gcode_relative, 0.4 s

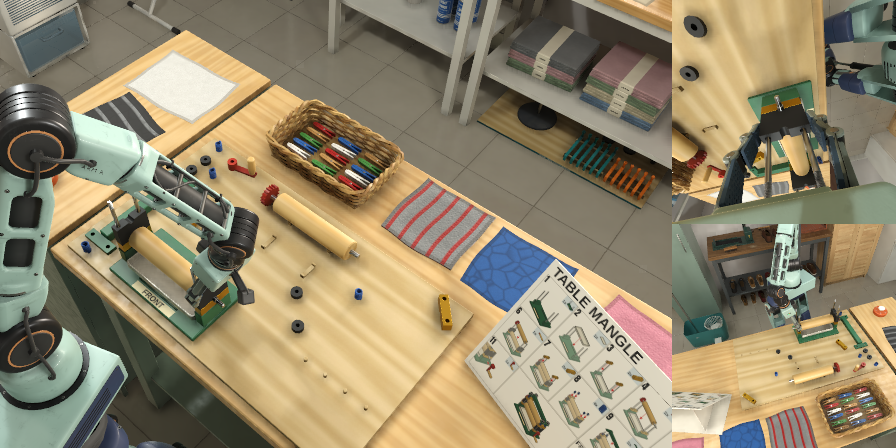R 314 -160 134, 12 35 -93, -95 32 0, 75. Base. Camera -270 -619 1253, 58 20 -79, 37 -93 3

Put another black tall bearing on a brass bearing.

G91 G1 X-0.1 Y-0.1 Z2.3 A0.1 B-0.2 C0.0 S88.2
